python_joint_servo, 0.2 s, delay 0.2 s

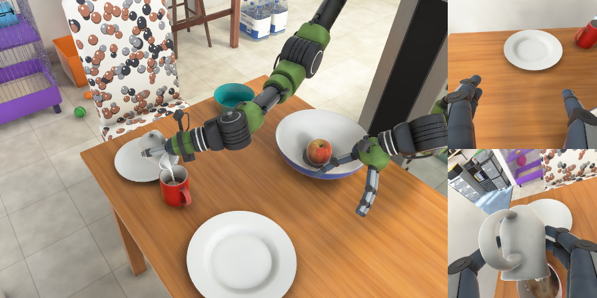R joints -18 53 37 -70 -51 -152, 848 -167 149, 29 -74 -61, -94 -11 -32, 62, tips 0 -39 145, 12 42 147, -12 38 147. L joints 12 0 130 48 -95 72, 561 215 151, 74 -1 -67, -10 -99 -9, 126, tips 0 75 145, 12 -74 147, -12 -74 147. Torso joints 501. Camera 1133 496 840, -43 -57 -70, -80 60 1
right.servo_j([-0.320, 0.930, 0.648, -1.222, -0.885, -2.652])
right.gripper.move(0.062)
right.move_thumb(0.000, -0.039, 0.145)
right.move_index(0.012, 0.042, 0.147)
right.move_middle(-0.012, 0.038, 0.147)
left.servo_j([0.206, 0.000, 2.264, 0.832, -1.656, 1.253])
left.gripper.move(0.126)
left.move_thumb(0.000, 0.075, 0.145)
left.move_index(0.012, -0.074, 0.147)
left.move_middle(-0.012, -0.074, 0.147)
torso.move(0.501)

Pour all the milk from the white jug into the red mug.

right.servo_j([-0.342, 0.890, 0.663, -1.356, -0.821, -2.680])
right.gripper.move(0.047)
right.move_thumb(0.000, -0.017, 0.141)
right.move_index(0.012, 0.023, 0.144)
right.move_middle(-0.012, 0.019, 0.143)
